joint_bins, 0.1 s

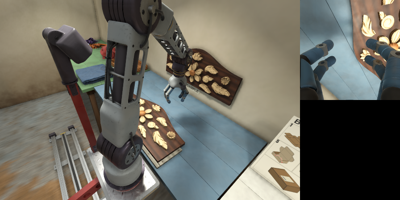R joints -17 9 120 1 52 -139, 705 129 190, -1 1 -100, -91 41 1, 60, tips 18 -38 146, 18 38 147, -18 38 146, -18 -38 146. Torso joints 348. Base. Camera 203 -312 669, 47 64 -60, 81 -58 1

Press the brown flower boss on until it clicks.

133 131 123 128 130 129 122 128 128 128 128 128 128 128 128 128 128 128 128 128 128 128 128
